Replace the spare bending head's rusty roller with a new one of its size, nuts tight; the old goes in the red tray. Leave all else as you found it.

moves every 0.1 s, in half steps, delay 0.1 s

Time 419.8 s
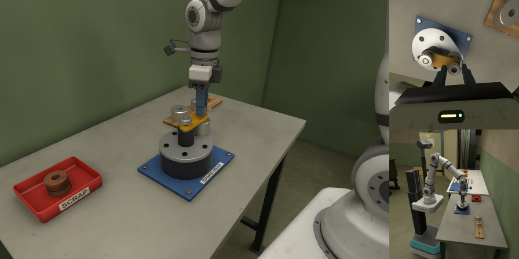C531 R506571391500600500513500599036e557459335

R500500500500376497500
R500500500500376500500
R500500500500376500500
R500500500501376498500
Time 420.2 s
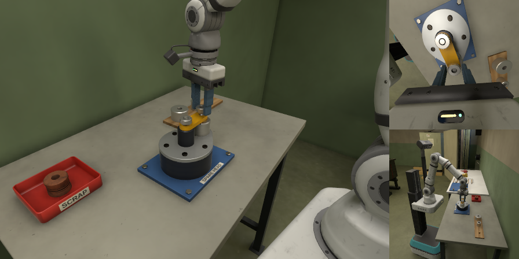C531 R506571391500600500430500572036e556459335

R500500500501376498500
R501498498500376500500
R501498498500386500489
R500500500500426500500
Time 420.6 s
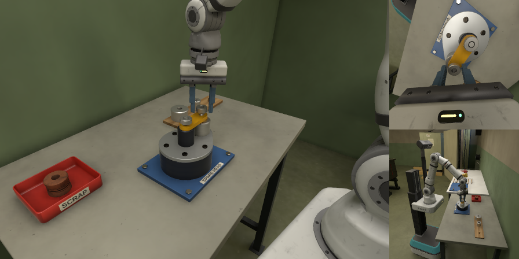C531 R506571391500600500400500491036e557459335

hold
R500500500500496500500
hold
R500500500500500500495
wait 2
R500500500500550500500
